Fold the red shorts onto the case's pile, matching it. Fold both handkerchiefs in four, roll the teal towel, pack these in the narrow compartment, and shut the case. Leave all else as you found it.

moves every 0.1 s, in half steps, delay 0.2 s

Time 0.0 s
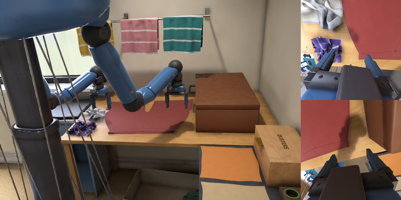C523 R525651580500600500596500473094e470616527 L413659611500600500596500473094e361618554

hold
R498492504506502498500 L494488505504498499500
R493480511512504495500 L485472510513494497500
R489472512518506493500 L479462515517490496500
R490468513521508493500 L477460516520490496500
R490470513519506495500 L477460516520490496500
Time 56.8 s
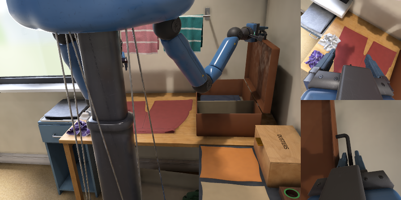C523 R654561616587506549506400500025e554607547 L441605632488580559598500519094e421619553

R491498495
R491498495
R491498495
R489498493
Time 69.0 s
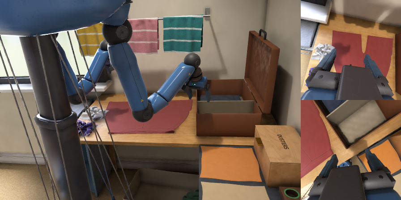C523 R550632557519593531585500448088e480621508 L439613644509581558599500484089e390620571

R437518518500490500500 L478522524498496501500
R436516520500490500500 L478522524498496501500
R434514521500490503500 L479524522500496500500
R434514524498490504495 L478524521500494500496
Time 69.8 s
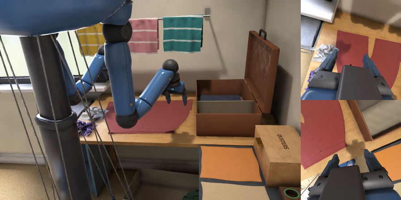C523 R521639566512594532592501460080e464622498 L430623654505583556600500491081e385621571

R430512525497492505500 L481522524499496498500
R430514525497492505500 L481522524497496500500
R430512525497492505500 L481522524498496501500
R428512526497492505496 L481522524498496501495
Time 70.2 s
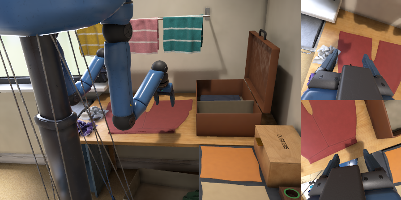C523 R506642572507595529594503466076e463622495 L425629660504584555600500494078e384621571

R428512526497492505500 L482520525497496500500
R430512525497490505500 L483518527
R430512525497490505500 L483518527497498500500
R430512525497492505496 L483518527497498500494
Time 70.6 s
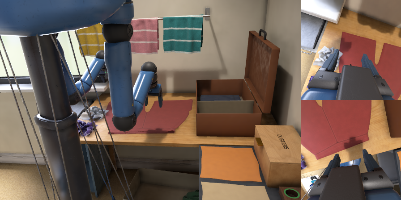C523 R490644577502596527596505472072e464622493 L421634665502584553600500497073e384621573

R428512526497492505500 L485518528496498501500
R428512526497492505500 L486518530
R431512523495492507500 L486518530497498500500
R430512519494492505495 L485518528496498501495
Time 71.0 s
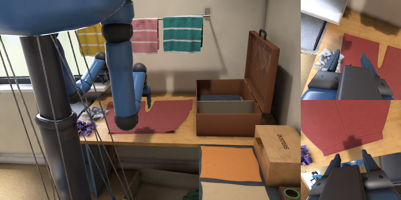C523 R474647583498597524597508478068e466622496 L417638672501586551600500498067e384620577

R429512515494492502500 L486516530496500501500
R429512512491492502497 L487514529497500500497
R431512511491492502500 L486516530496498498500
R431512508490494500496 L486516530496498498497
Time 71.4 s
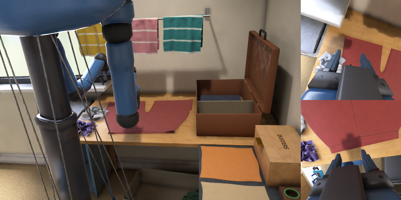C523 R458650586495598518598509483060e467622501 L414642678500587548600500499059e385619581

R430510506490494500500 L486516530496500501500
R429510505490494500497 L487516529496500501497
R430512503489494499500 L486516530497498500500
R431512505487494500497 L486516530497498500497
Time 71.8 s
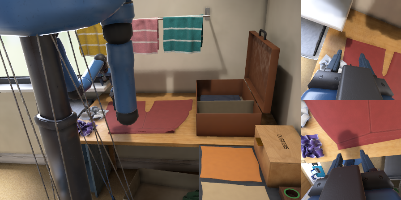C523 R441653587495599509599507487053e465622509 L411646686500589545600500500053e386617587

R430512506488492502500 L486516530496500501500
R434510505490494500500 L486516527496500501500
R460506502494496499500 L493508516
hold
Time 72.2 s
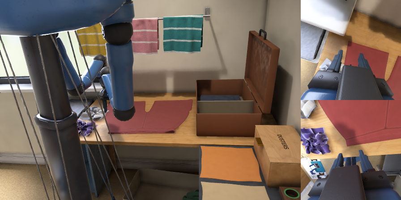C523 R427656588495600501599505491050e460621517 L408649692500591542600500500050e386615592

L502498499
hold
hold
hold
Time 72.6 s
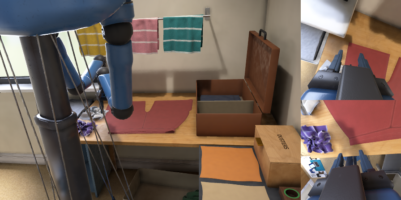C523 R426656588495600501600505492050e459620518 L408650692500591542600500500050e386615593

R498504501 L498504501
R500514500e500516500 L500516500e500516500
R500530500e498534501 L499530498e500534500
R500544500e500542500 L502542499e500544500
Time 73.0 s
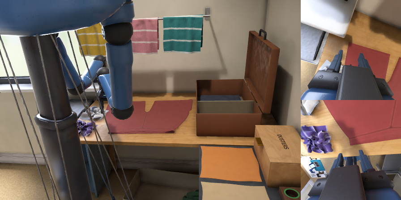C523 R426657589495600501600505492050e459622518 L408651692500591542600500500050e386616593

R500552500e500542497 L500552500e499542498
R500550500e500540497 L500550500e499540498
R500540500e500540500 L500540500e500540500
R499538498e500540500 L500538500e501540502
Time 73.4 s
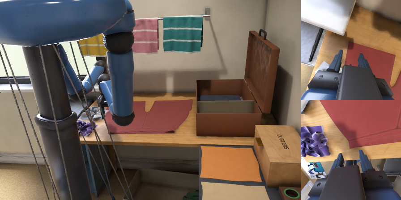C523 R426668589495600500600505492050e459631517 L408662692500591542600500500050e386625592

R500538497e500540500 L500538500e500540500
R502536499e500540500 L500536500e500540500
R500526500e498540504 L500526500e500540503
R500512500e498524504 L500512500e500524503
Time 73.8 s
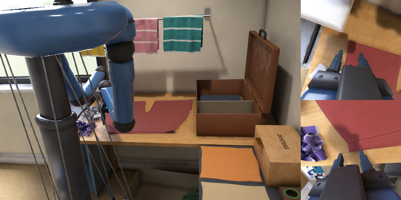C523 R426677588495600501600505492050e459640517 L408671692500591542600500500050e386634592

hold
hold
hold
hold
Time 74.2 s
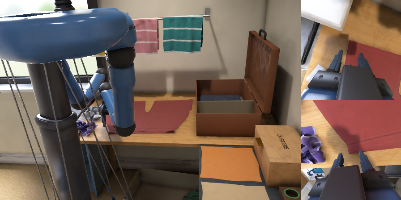C523 R426678588495600501600505492050e459643518 L408672692500591543600500500050e386637593

hold
R500502500 L500504503
R500504500499500498500 L501508504
R501506502 L501508504
R501506502500502497500 L499510506499500498500
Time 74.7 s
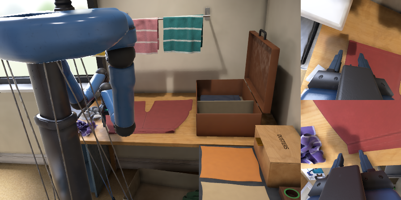C523 R426679588495600500600505492050e459643518 L408673693500591542600500500050e386637593

R501506502 L499510506
R500506500 L499508506
R502506499499500498500 L501510504502500499500
R502506499500500497500 L501510504
